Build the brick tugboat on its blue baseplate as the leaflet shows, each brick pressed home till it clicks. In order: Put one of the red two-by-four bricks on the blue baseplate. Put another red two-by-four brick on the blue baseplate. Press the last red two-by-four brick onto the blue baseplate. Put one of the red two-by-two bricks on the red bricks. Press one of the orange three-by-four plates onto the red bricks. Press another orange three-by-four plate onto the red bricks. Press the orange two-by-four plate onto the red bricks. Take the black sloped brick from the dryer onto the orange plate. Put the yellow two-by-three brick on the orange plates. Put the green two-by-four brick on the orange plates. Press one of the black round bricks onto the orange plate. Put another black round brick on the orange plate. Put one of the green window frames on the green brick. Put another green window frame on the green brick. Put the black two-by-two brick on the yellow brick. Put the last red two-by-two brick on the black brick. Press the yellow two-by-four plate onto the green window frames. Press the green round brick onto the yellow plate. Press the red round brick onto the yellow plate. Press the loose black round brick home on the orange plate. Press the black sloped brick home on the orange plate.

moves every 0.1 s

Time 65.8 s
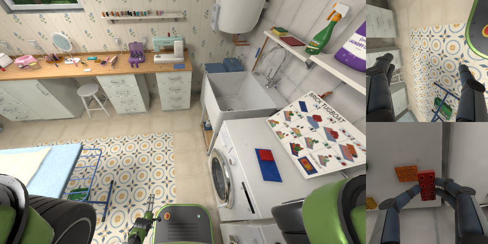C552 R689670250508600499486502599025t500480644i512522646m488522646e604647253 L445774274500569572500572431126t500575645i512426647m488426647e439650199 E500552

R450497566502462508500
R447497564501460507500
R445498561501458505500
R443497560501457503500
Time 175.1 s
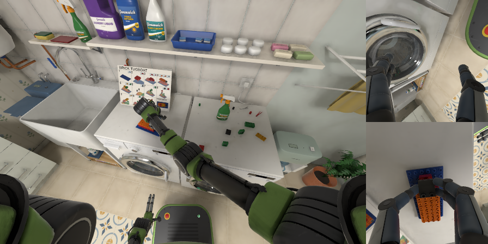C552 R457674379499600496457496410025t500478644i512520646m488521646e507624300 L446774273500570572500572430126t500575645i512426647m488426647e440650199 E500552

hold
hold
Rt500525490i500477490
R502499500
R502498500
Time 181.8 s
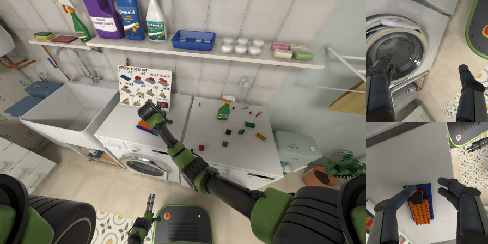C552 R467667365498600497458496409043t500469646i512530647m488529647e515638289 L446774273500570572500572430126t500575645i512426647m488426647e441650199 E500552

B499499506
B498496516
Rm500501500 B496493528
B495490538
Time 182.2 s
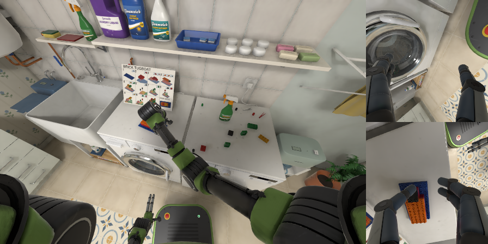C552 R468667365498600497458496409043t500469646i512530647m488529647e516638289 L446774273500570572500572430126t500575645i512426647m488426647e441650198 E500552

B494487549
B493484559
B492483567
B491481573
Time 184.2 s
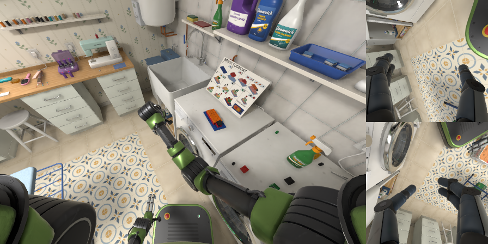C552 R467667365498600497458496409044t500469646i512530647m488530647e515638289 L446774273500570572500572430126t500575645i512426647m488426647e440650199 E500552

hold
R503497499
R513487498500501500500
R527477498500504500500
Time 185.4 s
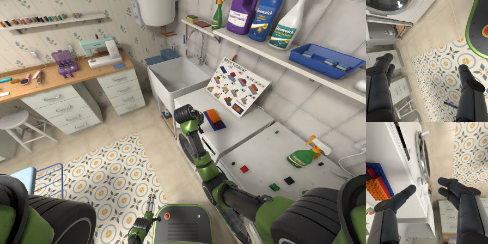C552 R520661363497597526408507462044t500469646i512530647m488530647e537653279 L446774274500570572500572430126t500575645i512426647m488426647e440650199 E500552

R586503495523540507500
R584503495524541510500
R579503495524541514500
R574503495523540517500
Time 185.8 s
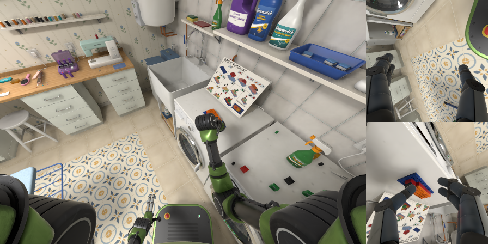C552 R548662363503586551401498510044t500469646i512530647m488530647e548658267 L446774274500570572500572430126t500575645i512426647m488426647e440650199 E500552

R567503495523538520500
R560502496522537523500
R553502496521535526500
R547502497520534529500
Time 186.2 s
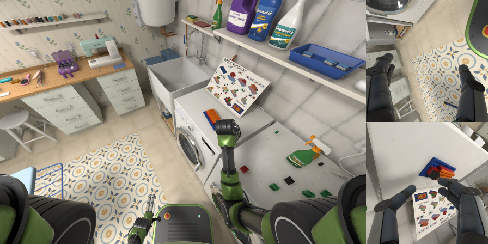C552 R568663362507572569418464545044t500469646i512530647m488530647e554660258 L446774274500570572500572430126t500575645i512426647m488426647e440650199 E500552

R542502497519533531500
R538501497519533532500
R534501497517533533500
R532501498515533534500
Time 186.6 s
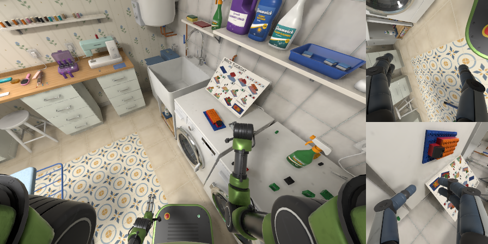C552 R581663362511559580460429558044t500469646i512530647m488530647e557661254 L446774274500569572500572431126t500575645i512426647m488426647e440650199 E500552

R531501498514532534500
R531501498512532535500
R530501498511532535500
R530500499509533536500
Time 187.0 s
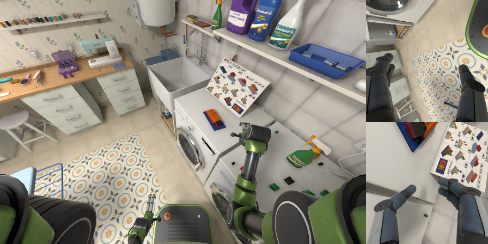C552 R590663361518553583508416553044t500469646i512530647m488530647e559661253 L446774274500570572500572430126t500575645i512426647m488426647e440650199 E500552

R531500499507533536500
R533499499505533537500
R535500499503533537500
R537500499502533536500
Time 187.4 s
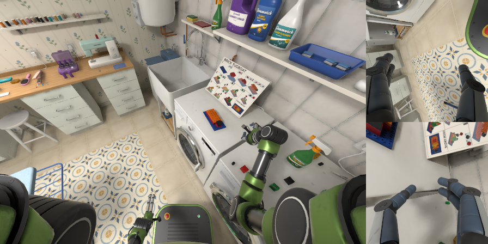C552 R603664361527559576566431530044t500469646i512530647m488530647e563660257 L446774274500570572500572430126t500575645i512426647m488426647e440650199 E500552

R540500499499533536500
R544499499497534535500
R550499500494534534500
R556499500491535533500
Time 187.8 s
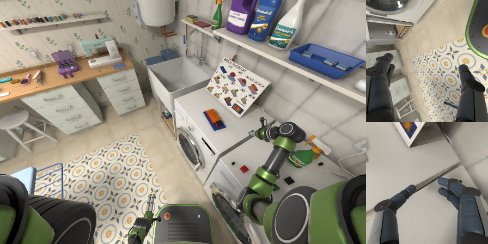C552 R619664361527573562594465499044t500469646i512530647m488530647e572658265 L446774274500569572500572431126t500575645i512426647m488426647e440650199 E500552

R564499500488535531500
R572499499485536530500
R579500499481535527500
R582500499478532524500
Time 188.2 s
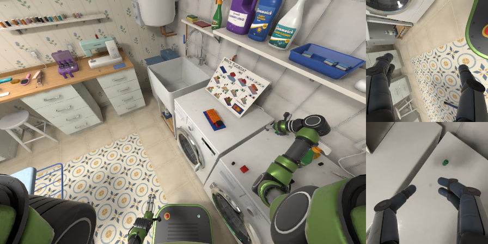C552 R640665361521589540594493467044t500469646i512530647m488530647e589649277 L445774274500570572500572430126t500575645i512426647m488426647e440650199 E500552

R578500500477528520500
R573499500478523517500
R571500496484526512500
R574500491491533507500
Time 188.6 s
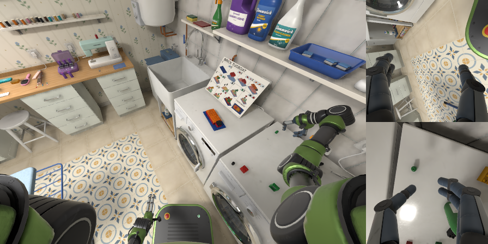C552 R668666360506599509578501437044t500469646i512530647m488530647e611628289 L445774273500570572500572430126t500575645i512426647m488426647e439650199 E500552

R574505479497537501500
R571508466500535499500
R561512456501525498500
R549513451
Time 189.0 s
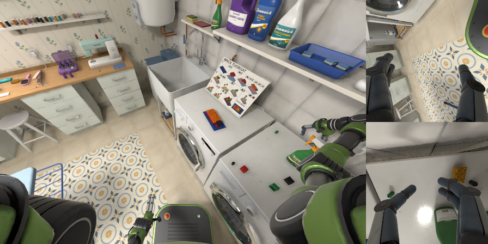C552 R692669349507600506549501413044t500469646i512530647m488530647e622618286 L445774273500569572500572431126t500575645i512426647m488426647e439650199 E500552

R536513455500505498500
R526511461
R520508469
R516505475
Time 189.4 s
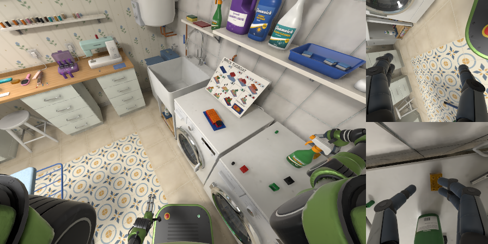C552 R701673336508600505547501412044t500469646i512530647m488530647e627616279 L445774274500570572500572430126t500575645i512426647m488426647e439650199 E500552

R511503482
hold
hold
hold
hold
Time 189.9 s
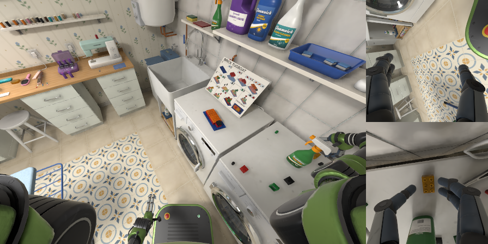C552 R704674333509599505547500412044t500469646i512530647m488530647e629615278 L445774274500570572500572430126t500575645i512426647m488426647e439650199 E500552

hold
hold
R497499499
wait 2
R498498500
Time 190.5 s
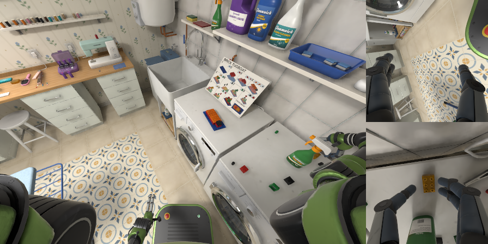C552 R703674333509599505547500412044t500469646i512530647m488530647e628616277 L445774274500570572500572430126t500575645i512426647m488426647e439650199 E500552

hold
hold
R497510496
R496522494
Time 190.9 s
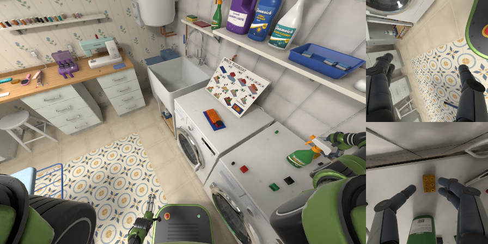C552 R703674333509599505547500412044t500469646i512530647m488530647e628616277 L445774274500570572500572430126t500575645i512426647m488426647e439650199 E500552

R496528494
R498523497500501499500
R499514498
R499506499
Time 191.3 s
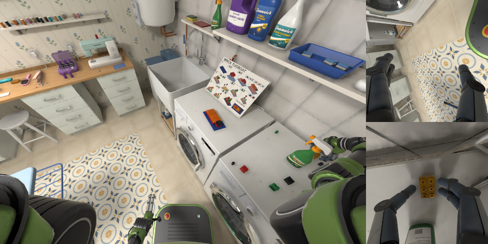C552 R702683332509599505547500411044t500469646i512530647m488530647e627618277 L445774274500570572500572430126t500575645i512426647m488426647e439650199 E500552

hold
hold
Rt500504500i500496500m500495500
Rt500512500i500488500m500488500
Rt500512500i500488500m500488500
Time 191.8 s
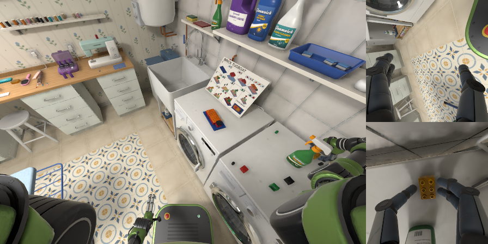C552 R702683332510599505546500411036t500473646i512526647m488526647e627618277 L445774274500570572500572430126t500575645i512426647m488426647e439650199 E500552

Rt500505500i500496500m500495500
Rt500507497i500495498m500494498
Rt500518492i500487495m500486495
Rt500527486i500479491m500479491
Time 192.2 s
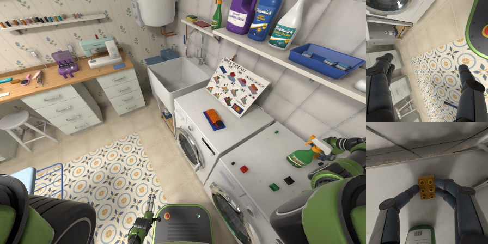C552 R702683332510599505546500411027t500478645i512522646m488522647e627618277 L445774274500570572500572430126t500575645i512426647m488426647e439650199 E500552

Rm500479491
Rt500526488i500477491m500477491
R499495499t500525489m500476491
R499491499
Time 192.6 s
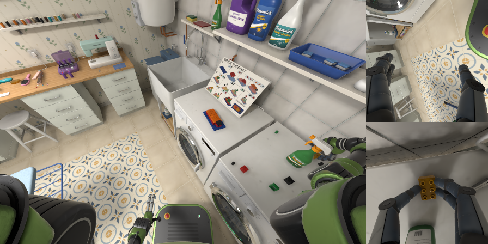C552 R702683332510599505546500411025t500480644i512522646m488522647e627618277 L445774274500570572500572430126t500575645i512426647m488426647e439650199 E500552

R499485499
R498480499
R499474499
R499471499
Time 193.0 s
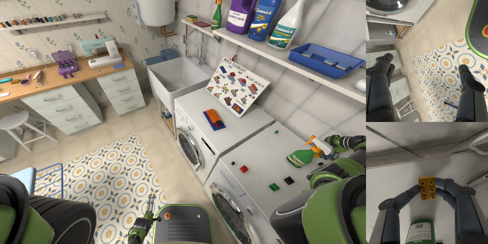C552 R702677332510599505546500411025t500480644i512522646m488522647e627619276 L445774274500570572500572430126t500575645i512426647m488426647e439650199 E500552

R499477499
hold
hold
hold
hold
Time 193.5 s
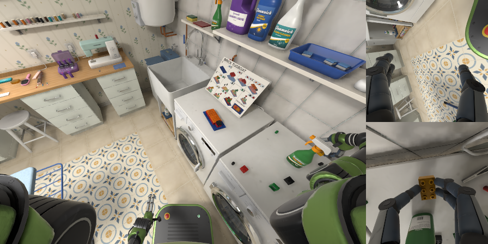C552 R702672332510599505546500411025t500480644i512522646m488522647e627619276 L445774274500570572500572430126t500575645i512426647m488426647e439650199 E500552

R494496508
R487494517
R480491528
R474489535500499500500
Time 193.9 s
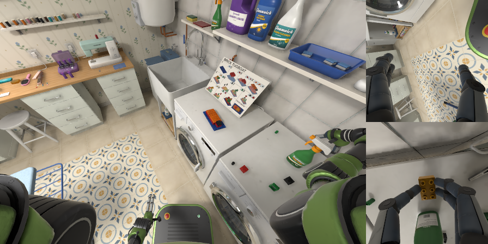C552 R698670338510599505546500411025t500480644i512522646m488522647e625620279 L445774274500570572500572430126t500575645i512426647m488426647e439650199 E500552

R466486545500497500500
R458485551500493500500t500524490m500476490
R450485552500479500500
R445487548500465500500
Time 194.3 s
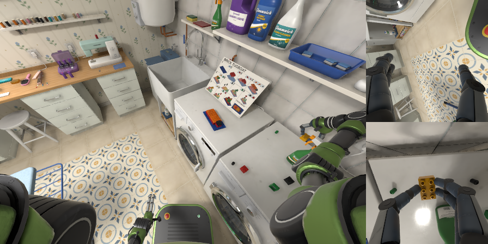C552 R684666355509599506558499419025t500480644i512522646m488522646e620621286 L445774273500570572500572430126t500575645i512426647m488426647e439650199 E500552

R443491539501455498500
R443495531503454496500
R445497523510461489500
R447499519516469483500
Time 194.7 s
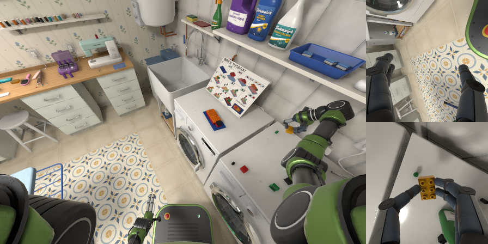C552 R665664366512598517590496457025t500479644i512522646m488522646e613622293 L445774273500570572500572430126t500575645i512426647m488426647e439650199 E500552

R447499516520472477500
R447499515520470473500
R449499515516467470500
R453500514512465468500
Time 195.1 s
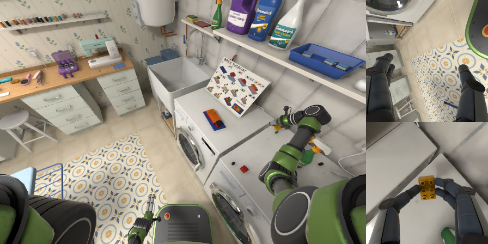C552 R649664372530584545595472488025t500479644i512522646m488522646e596641286 L445774274500570572500572430126t500575645i512426647m488426647e440650199 E500552

R458500514508464467500
R462500512505463467500
R465500511501462467500
R468500510498462467500
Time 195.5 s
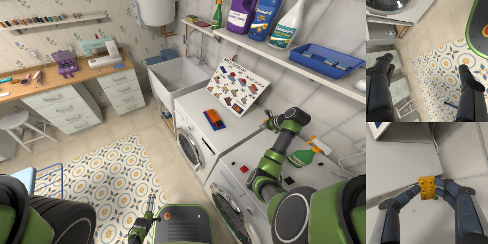C552 R636664377536568564574438524025t500479644i512522646m488522646e584648281 L445774274500570572500572430126t500575645i512426647m488426647e440650199 E500552

R470500510495462468500
R472499509493462468500
R473499509491462469500
R474498509488462470500
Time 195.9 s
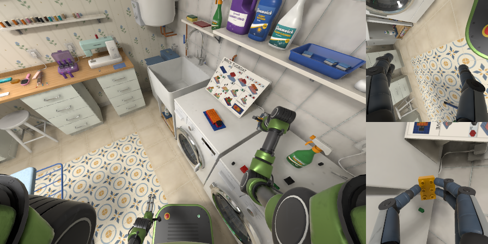C552 R627664381529561574529421554025t500479644i512522646m488522646e578651281 L445774274500570572500572430126t500575645i512426647m488426647e440650199 E500552

R474499510486462471500
R473498510484462472500
R473498511481462474500
R472497511479462475500
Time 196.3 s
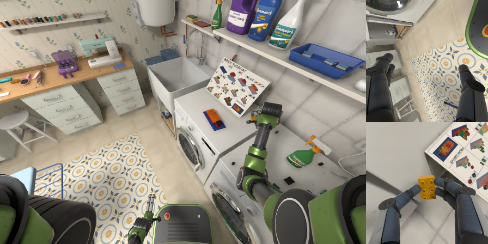C552 R619664384518566573482430569025t500479644i512522646m488522646e574650284 L445774274500570572500572430126t500575645i512426647m488426647e440650199 E500552

R470497512477462477500
R468498513475462479500
R466497515473462482500
R463497516472462484500
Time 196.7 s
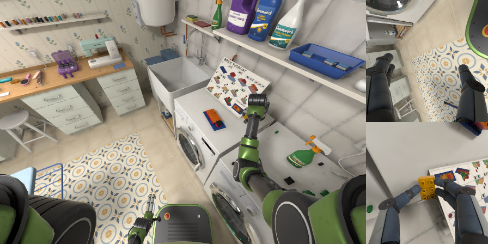C552 R607664389506584554432464564025t500479644i512522646m488522646e571646293 L445774273500570572500572430126t500575645i512426647m488426647e440650199 E500552

R458497518470462487500t500524490i500476490
R454497520468462490500
R449497523466464495500
R445497525464467500500
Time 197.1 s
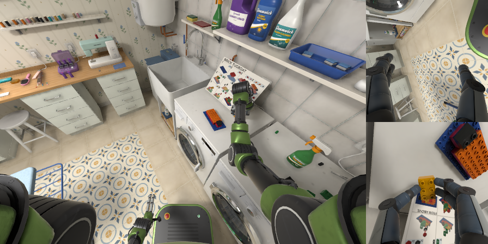C552 R591663396499598519407492535025t500479644i512521646m488522646e565635307 L446774273500570572500572430126t500575645i512426647m488426647e440650199 E500552

R443497525468467502500
R442497524476465502500
R441500522486461502500
R440504522494458501500
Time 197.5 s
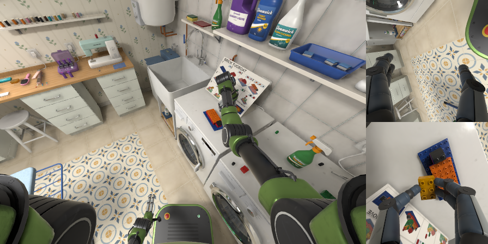C552 R571663403496599490400495495025t500479644i512521646m488521646e557618322 L446774273500570572500572430126t500575645i512426647m488426647e440650198 E500552

R447512519499465501500
R459522515501477500500
R476522509
R488514504
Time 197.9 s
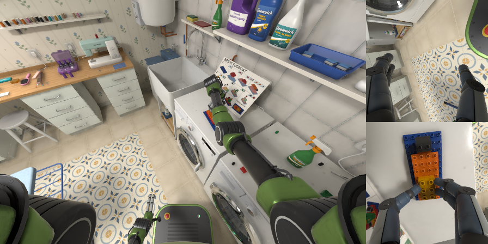C552 R558670409499599488405496469025t500479644i512521646m488521646e550615323 L446774273500570572500572430126t500575645i512426647m488426647e440650198 E500552

hold
hold
hold
R501499499500499500500
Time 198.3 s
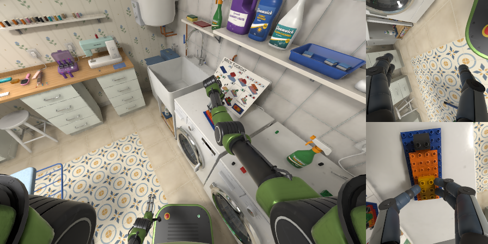C552 R557670409499599489405495469025t500479644i512521646m488521646e549616323 L446774273500570572500572430126t500575645i512426647m488426647e440650198 E500552

R501500499
R501505498
R501512497500500499500
R501513497
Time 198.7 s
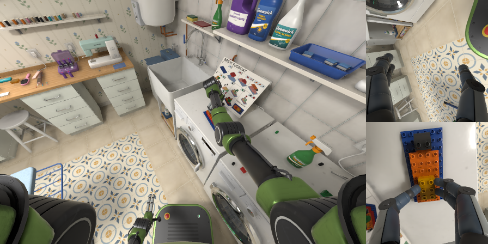C552 R558673408499599489405496468025t500479644i512521646m488521646e549616323 L446774273500570572500572430126t500575645i512426647m488426647e440650198 E500552

hold
hold
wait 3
R501499498
R502499498
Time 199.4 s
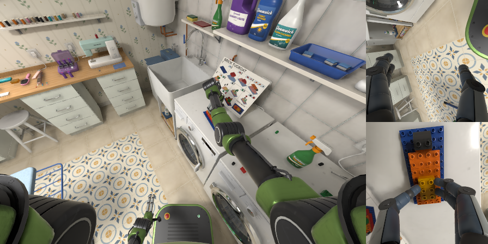C552 R558674408500599489405496468025t500479644i512521646m488521646e549616323 L446774273500570572500572430126t500575645i512426647m488426647e440650198 E500552

hold
hold
hold
R499499498499500500500
hold
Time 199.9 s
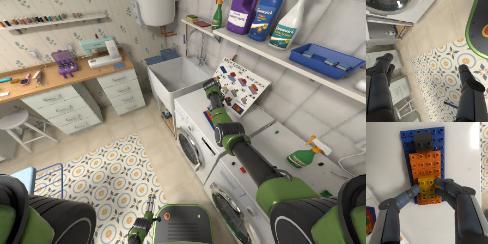C552 R558674408500599488405496468025t500479644i512521646m488521646e549617323 L446774273500570572500572430126t500575645i512426647m488426647e440650198 E500552

R498499499
hold
Rt500524491m500476490
hold
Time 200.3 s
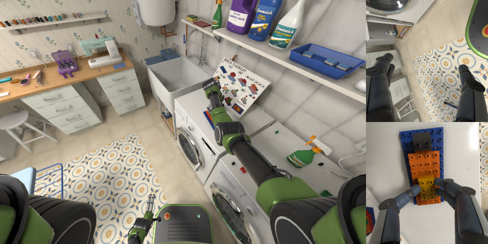C552 R558674408500599488405496468025t500479644i512521646m488521646e549616323 L446774273500570572500572430126t500575645i512426647m488426647e440650198 E500552

hold
R501501499
R501502499501501500500
R501504499
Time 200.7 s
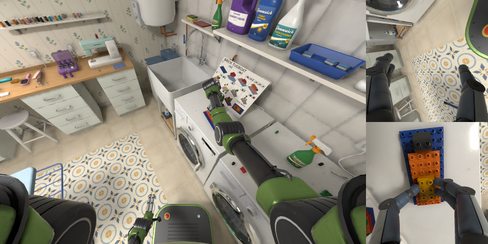C552 R558675408500599488405496469025t500478645i512520646m488520646e549616323 L446774273500570572500572430126t500575645i512426647m488426647e440650198 E500552

R500505499
R500508499
R500510499
R500513499
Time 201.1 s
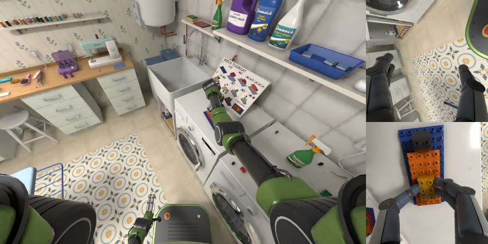C552 R558675409500599489405497469025t500478645i512520645m488520646e549616324 L446774274500569572500572431126t500575645i512426647m488426647e440650199 E500552

R500515498
R500517498i500479492m500478492
R500519498t500528487i500480493m500479493
hold
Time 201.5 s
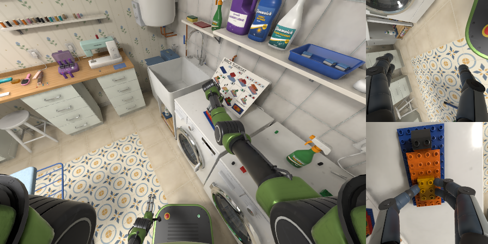C552 R558676410500599490405497469025t500478645i512520645m488520645e549615325 L446774274500569572500572431126t500575645i512426647m488426647e441651200 E500552

R501517498
R501513498
R500508498
R500504498
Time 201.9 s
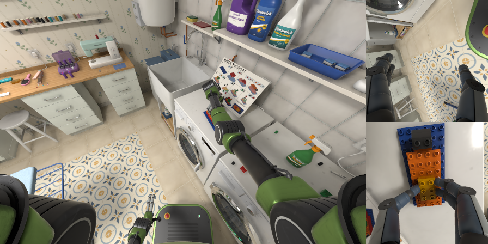C552 R558676410500599489405497469025t500479644i512521645m488521646e549615325 L446774274500569572500572431126t500575645i512426647m488426647e440651200 E500552

R500500498
R500500498
hold
hold
